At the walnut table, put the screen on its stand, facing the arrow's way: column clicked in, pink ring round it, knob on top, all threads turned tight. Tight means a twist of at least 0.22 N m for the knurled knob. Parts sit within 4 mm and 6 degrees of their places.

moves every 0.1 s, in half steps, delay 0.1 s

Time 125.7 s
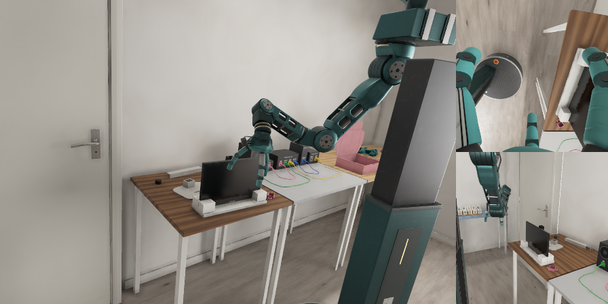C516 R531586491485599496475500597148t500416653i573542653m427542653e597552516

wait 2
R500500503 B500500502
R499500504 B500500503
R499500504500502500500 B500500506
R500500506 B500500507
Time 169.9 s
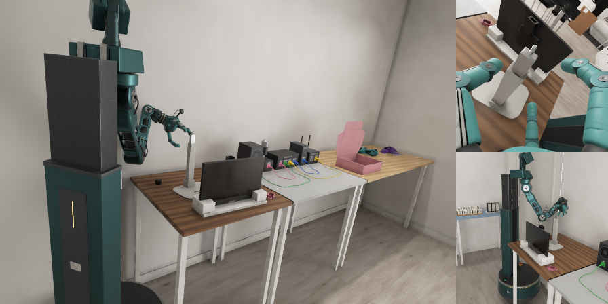C516 R451584606576542450445500416093t500445652i547527653m453527653e398603571

R500456500e500456500
R500456500e500456500
R500458500e501458498
R500460500e501458498
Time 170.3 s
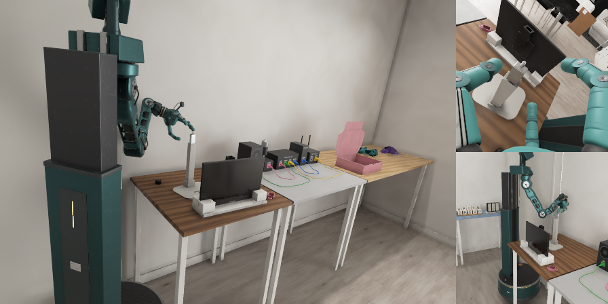C516 R451575606576542450445500416093t500445652i547527653m453527653e398594571

R500456500e500458500
R500456500e500458500
R498460499e501458498
R500458497e501458498
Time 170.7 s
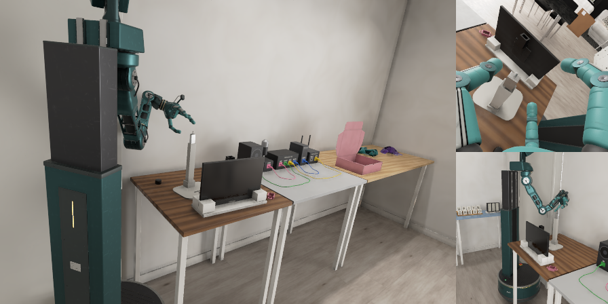C516 R451566606576542450445500416093t500445652i547527653m453527653e398585571

R500456500e500458500
R500458500e502458501
R500460500e500458500
R500466500e501460496
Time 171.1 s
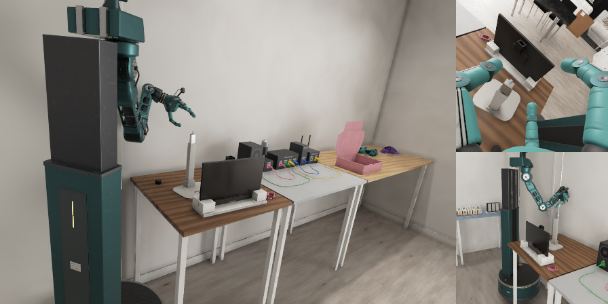C516 R451557606576542450445500416093t500445652i547527653m453527653e398576571

R500476500e501466493
R500486500e501480496
Re500492500
hold
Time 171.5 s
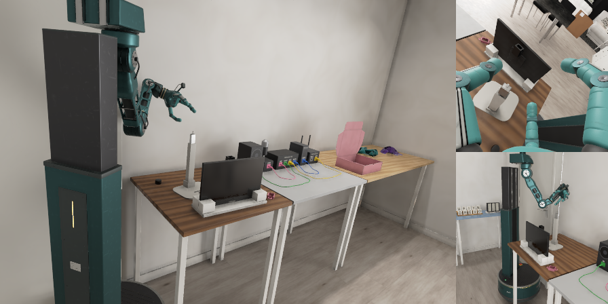C516 R451552606576542450445500416093t500445652i547527653m453527653e398571570

hold
R512496492502498501500
R527496484505496504500
R547496469506496505500t500504500i495497500m505497500
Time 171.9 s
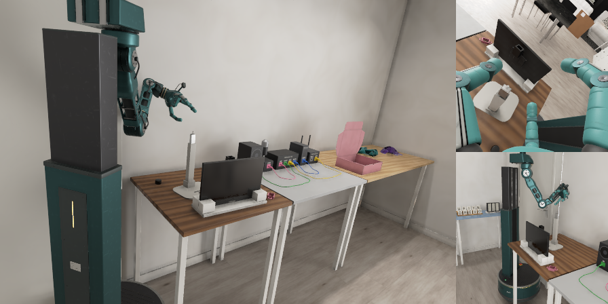C516 R454552605576544452446500416093t500445652i547527653m453527653e399572569

R566494456510494506500t500502500i498499500m502499500
R586494442513490509500t500505500i494496500m506496500
R598494434513488509500t500510499i488493498m512493498
R602494429515488507500t500502500i498499500m502499500
